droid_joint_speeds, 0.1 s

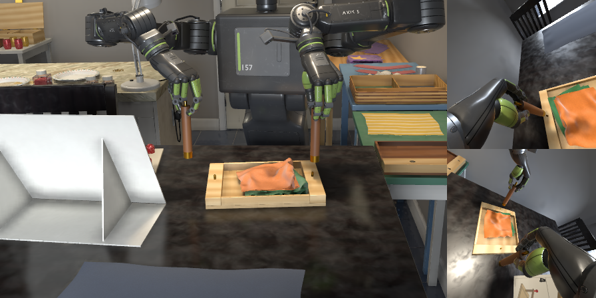R joints 104 41 -91 89 116 -64 -26, 511 -102 1116, 0 0 -100, 30 95 0, 13, tips 15 34 123, 24 61 125, 7 64 125, -10 43 56, -22 42 51. L joints 115 45 -100 121 73 -98 104, 459 200 1101, 0 0 -100, -84 -54 0, 14, tips 15 -32 124, 24 -62 126, 6 -61 125, -10 -43 56, -22 -42 51. Torso joints 447. Base. Camera 1694 336 1482, -90 -26 -35, -27 96 -4

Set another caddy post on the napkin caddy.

[-0.03, -0.58, -0.03, -0.38, 0.11, -0.01, -0.09, 1.00, 0.000, -0.010, 0.000, 0.000, 0.000, 0.000, 0.000, 0.001, 0.010, 0.000, 0.000, 0.000, 0.000, 0.000, 0.000, 0.02, 0.00, 0.02, -0.02, 0.03, -0.01, -0.02, 1.00, 0.000, 0.000, 0.000, 0.000, 0.000, 0.000, 0.000, 0.000, 0.000, 0.000, 0.000, 0.000, 0.000, 0.000, 0.000, -0.014, 0.000, 0.000, 0.00]
